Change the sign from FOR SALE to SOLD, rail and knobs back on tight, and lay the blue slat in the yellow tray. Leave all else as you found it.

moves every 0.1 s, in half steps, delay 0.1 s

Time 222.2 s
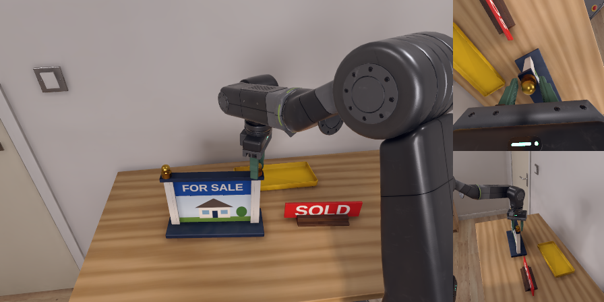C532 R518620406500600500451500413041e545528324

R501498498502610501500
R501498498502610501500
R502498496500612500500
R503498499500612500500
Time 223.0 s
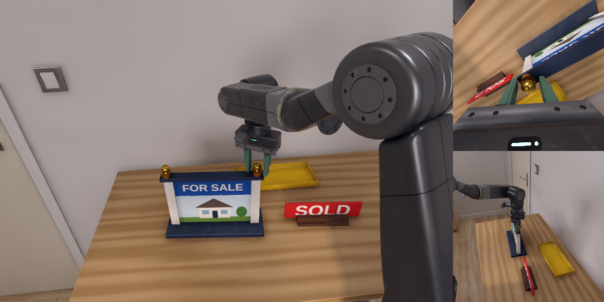C532 R518620406501600500417501555041e545528324

R501498498499610502500
R501498498499612502500
R503498499500612500500
R501498498500612500500
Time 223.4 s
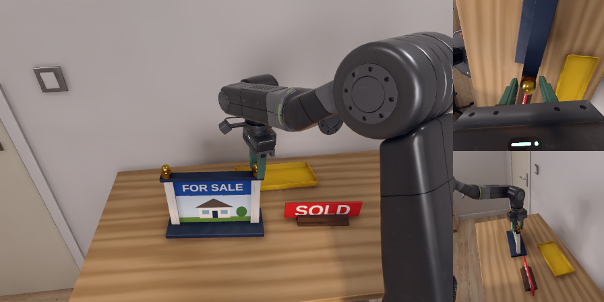C532 R518620406500600500483500599041e545528324

R501498498502612501500
R502498496502604501460
R502498496500570500500
hold
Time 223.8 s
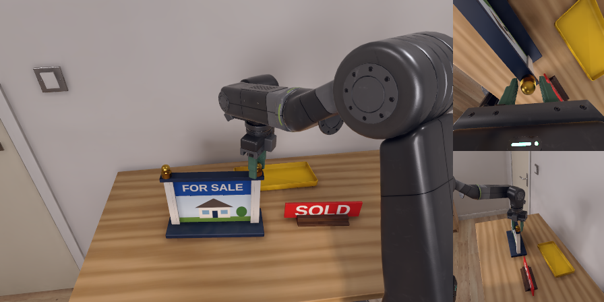C532 R518620406500600500560500580041e545528324

R503500499500466500500
R504498497500416500500
R504498497500394500500
R503498499500388500500
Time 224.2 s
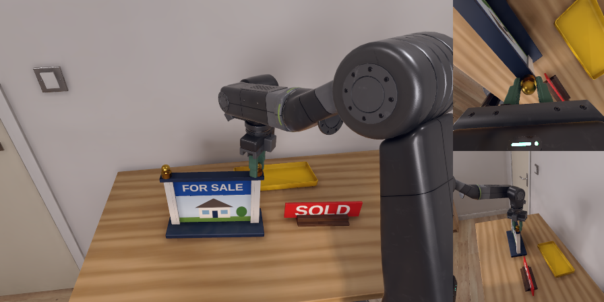C532 R517620406500600500546500589029e545528324

R503498499500388500500
R503498499500388500500
R503498499500388500500
R503498499500388500500
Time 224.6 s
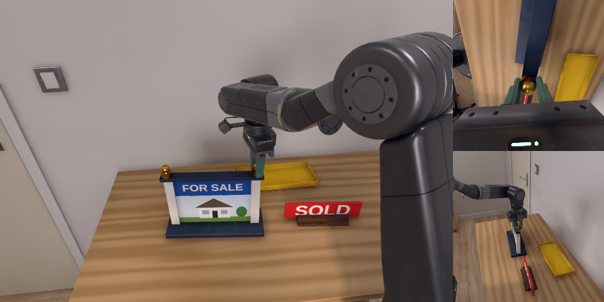C532 R517620406500600500456500590029e545528324

R503498499500388500500
R503498499500388500500
R503498499500388500500
R503498499500390500500
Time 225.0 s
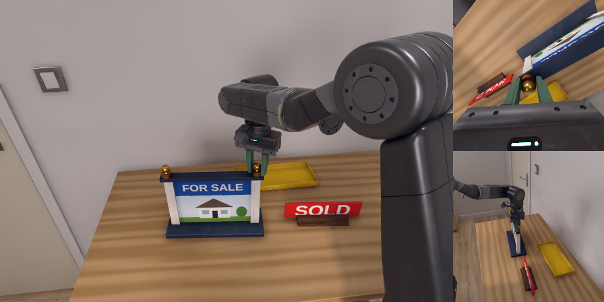C532 R518619406500600500408500539029e545528324

R503498499500390500500
R503498499500388500500
R503498499500388500500
R503498499500388500500
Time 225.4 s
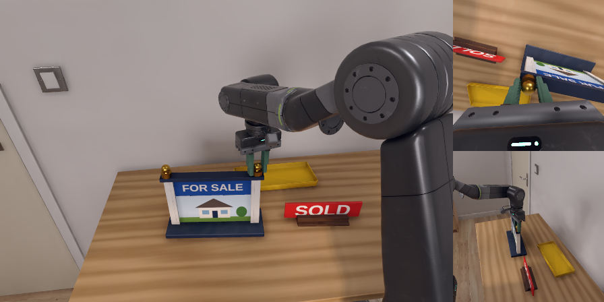C532 R518619406500600500409500459029e545528324

R503498499500388500500
R501498498500388500500
R501498498500388500500
R501498498500388500500
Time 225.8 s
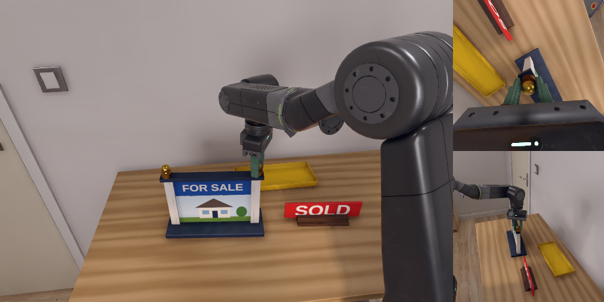C532 R518619406500600500468500405029e545528324

R501498498500388500500
R501498498500388500500
R501498498500390500500
R501498498500390500500
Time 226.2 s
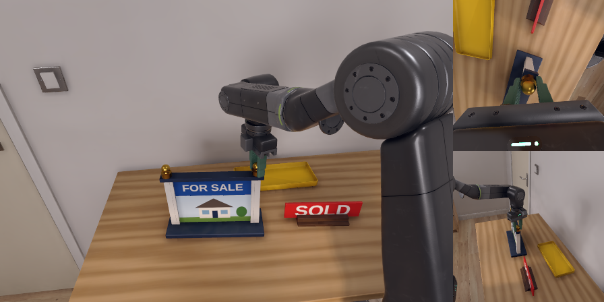C532 R518619406500600500548500412029e545528324

R501498498500388500500
R501498498500388500500
R501498498500388500500
R501498498500396500500
